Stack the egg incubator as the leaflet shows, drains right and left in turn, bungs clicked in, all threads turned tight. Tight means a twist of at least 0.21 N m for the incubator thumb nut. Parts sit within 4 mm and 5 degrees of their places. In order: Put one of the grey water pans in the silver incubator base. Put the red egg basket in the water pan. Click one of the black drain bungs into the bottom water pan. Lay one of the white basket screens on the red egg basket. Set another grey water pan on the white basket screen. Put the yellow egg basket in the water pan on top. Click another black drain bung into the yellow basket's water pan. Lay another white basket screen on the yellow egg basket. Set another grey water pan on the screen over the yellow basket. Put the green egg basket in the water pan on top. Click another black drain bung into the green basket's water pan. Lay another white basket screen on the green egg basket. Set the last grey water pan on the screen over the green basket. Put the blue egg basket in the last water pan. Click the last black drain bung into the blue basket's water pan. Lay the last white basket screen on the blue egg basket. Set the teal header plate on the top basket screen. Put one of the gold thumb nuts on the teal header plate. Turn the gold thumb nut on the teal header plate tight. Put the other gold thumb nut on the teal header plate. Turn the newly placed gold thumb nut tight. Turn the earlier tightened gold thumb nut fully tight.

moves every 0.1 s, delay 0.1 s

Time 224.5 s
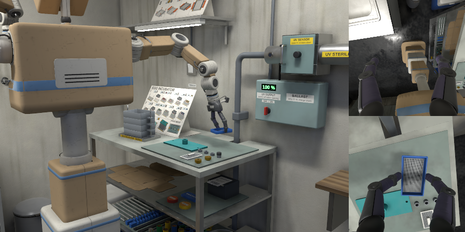C511 R555592658524596511541500409051t500481646i500549646e505489666 L314519636500600501581500558126t500575646i500426647e317442572

R452477521500516501500
R452476521499516501500
R452477521499515501500
R453478521500515501500
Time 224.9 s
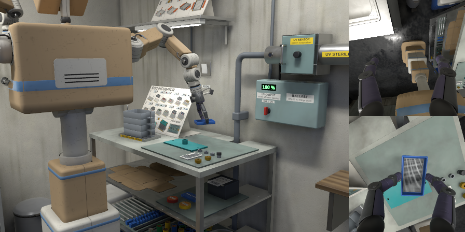C511 R532582668526596504517500401051t500481646i500549646e480472677 L314520636500600501581500558126t500575646i500426647e317442572

R452479522500516501500e434474505
R452481522500516501500e436478500
R451483523500516501500e438482496
R450485523499515500500e441487493
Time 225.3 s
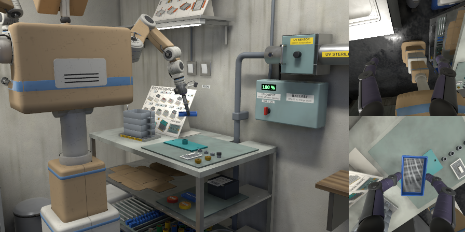C511 R512573678526597499495500400051t500481646i500549646e458462677 L314519636500600501581500558126t500575646i500426647e317442572

R449487523499515500500
R450488523500516501500
R451489523500516501500
R450489525500516501500
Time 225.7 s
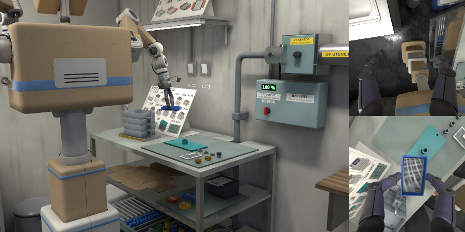C511 R491568688525597492473499404051t500481646i500549646e440457672 L314520636500600501581500558126t500575646i500426647e317442572

R450489526500516500500
R452490528501516501500e478508497
R454493531501516501500e481518504
R458497534500515501500e489526512
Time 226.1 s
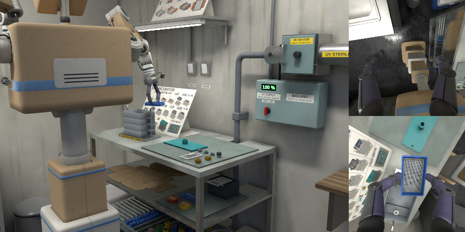C511 R470564700522597487451500413051t500481646i500549646e431457669 L314520636500600501581500558126t500575646i500426647e318442572

R463502535500514500500e499531518
R474513528500512500500e504537522
R485523516500508501500e506540522
R494528505e504538518
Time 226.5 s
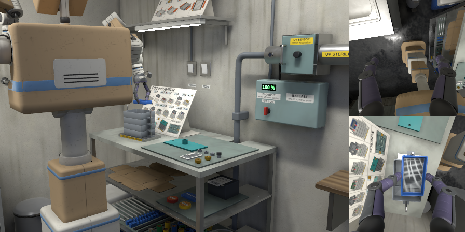C511 R456567714520596482436499423051t500481646i500549646e429468674 L314519636500600501581500558126t500575646i500426647e317442572

R498525499e504532514
R501515496
R501506496
hold
